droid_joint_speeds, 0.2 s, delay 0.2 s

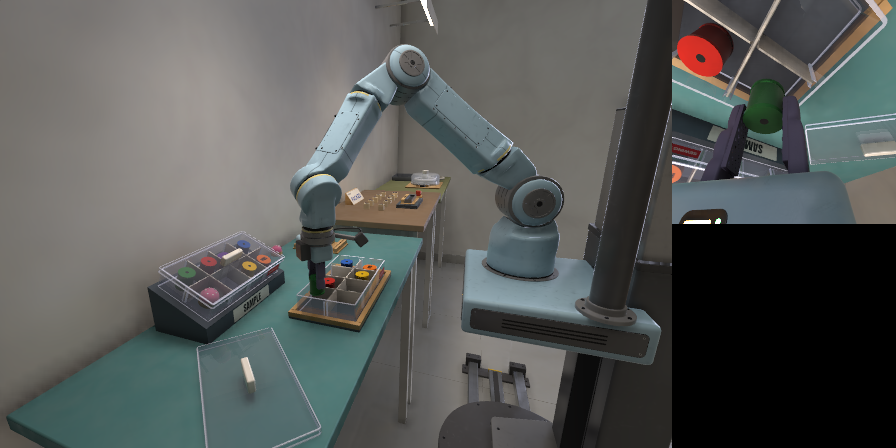R joints -14 43 32 106 -46 48 4, 465 300 77, 0 0 -100, -74 67 0, 32. Torso joints 505. Camera 193 870 375, 36 -89 -27, -93 -37 -3

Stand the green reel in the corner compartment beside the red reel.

[-0.04, 0.08, -0.05, -0.01, -0.03, -0.08, 0.06, 0.42, 0.000]
